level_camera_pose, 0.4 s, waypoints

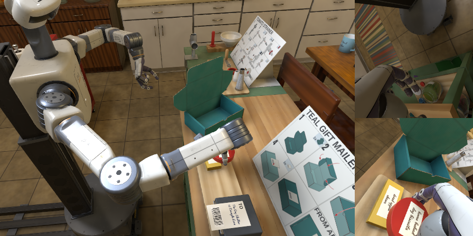R 143 652 545, 7 100 0, -1 0 100, 81, tips 15 -1 126, 23 97 127, 6 93 125, -10 41 58, -21 40 52. L -149 639 1004, 75 65 -11, 59 -60 54, 41, tips 15 -19 124, 24 -75 125, 6 -74 125, -10 -40 66, -21 -39 60. Base. Camera 763, -2 66 75, 100 4 0
R536663386507600500499500600081t500500500i500500500m500500500r500500500l500500500 L463660501575565489559440554041t500500500i500500500m500500500r500500500l500500500 B500500500

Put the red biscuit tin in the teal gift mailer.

R539658412507600500500500600066t500517501i500495501m500488499r499501499l500502499 L463660501575565489559440554040i500501500 B499500500
